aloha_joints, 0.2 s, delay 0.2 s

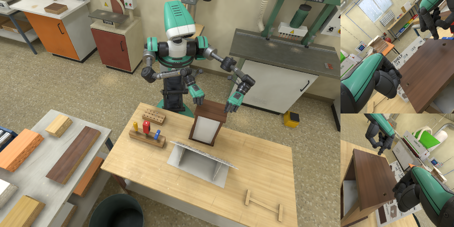R joints 89 8 -54 74 44 -73 29, 643 77 372, 28 13 -95, 86 42 31, 0, tips 21 44 80, 17 47 124, 6 44 74, -10 40 66, -22 39 60. L joints 98 33 -60 44 -79 68 142, 709 229 371, 22 -22 -95, -68 66 -31, 0, tips 21 -44 81, 17 -47 124, 6 -44 74, -10 -40 66, -22 -39 60. Torso joints 264. Base. Camera 1328 -201 1209, -60 8 -80, 9 100 3
[1.714, 0.583, -1.045, 0.768, -1.383, 1.183, 2.485, 0.00, 0.021, -0.044, 0.081, 0.017, -0.047, 0.124, 0.006, -0.044, 0.074, -0.010, -0.040, 0.066, -0.022, -0.039, 0.060, 1.560, 0.136, -0.951, 1.285, 0.771, -1.270, 0.509, 0.00, 0.021, 0.044, 0.080, 0.017, 0.047, 0.124, 0.006, 0.044, 0.074, -0.010, 0.040, 0.066, -0.022, 0.039, 0.060, 0.264, 0.000, 0.000, 0.000]

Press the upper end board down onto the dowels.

[1.650, 0.710, -1.036, 0.967, -1.374, 1.162, 2.551, 0.00, 0.021, -0.044, 0.081, 0.017, -0.048, 0.125, 0.006, -0.044, 0.075, -0.010, -0.040, 0.066, -0.022, -0.038, 0.061, 1.525, 0.150, -0.966, 1.394, 0.736, -1.309, 0.581, 0.00, 0.022, 0.044, 0.081, 0.017, 0.047, 0.124, 0.006, 0.044, 0.074, -0.010, 0.040, 0.067, -0.022, 0.038, 0.060, 0.264, 0.000, 0.000, 0.000]
